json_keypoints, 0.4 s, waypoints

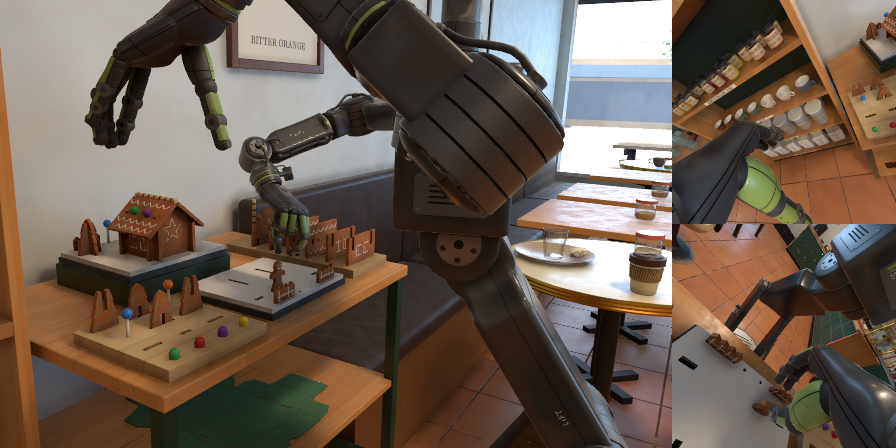R 354 -186 909, 4 24 -97, -93 36 5, 26, tips 15 26 125, 24 68 126, 6 67 126, -10 40 66, -22 39 59. L 307 401 1187, 0 0 -100, -100 0 0, 96, tips 15 12 123, 21 -106 124, 4 -106 125, -13 -107 122, -28 -104 102. Base. Camera 11 958 1236, 20 -95 -22, -98 -21 2
{"right": {"points": [349.8, -214.5, 1025.3, 375.7, -194.3, 907.6, 332.8, -177.9, 910.0], "thumb": [14.8, 26.2, 124.7], "index": [24.1, 67.5, 125.6], "middle": [6.3, 67.1, 125.8], "ring": [-9.8, 40.1, 65.8], "little": [-21.6, 39.3, 59.5]}, "left": {"points": [307.1, 401.2, 1307.1, 248.8, 400.9, 1187.3, 364.8, 401.0, 1187.0], "thumb": [15.1, 12.0, 123.1], "index": [21.1, -105.7, 124.2], "middle": [4.0, -106.2, 125.3], "ring": [-12.5, -106.9, 121.5], "little": [-28.1, -104.4, 102.2]}, "base": [0.0, 0.0, 0.000]}

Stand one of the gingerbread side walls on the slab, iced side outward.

{"right": {"points": [296.7, -313.1, 1048.5, 313.8, -325.7, 928.1, 270.4, -309.1, 929.2], "thumb": [14.9, 25.7, 124.7], "index": [24.1, 68.0, 125.6], "middle": [6.3, 66.9, 125.7], "ring": [-9.8, 40.1, 66.0], "little": [-21.2, 39.3, 59.2]}, "left": {"points": [306.4, 399.6, 1307.9, 248.1, 399.5, 1188.0, 364.1, 399.5, 1187.7]}, "base": [-0.2, -0.1, 0.000]}
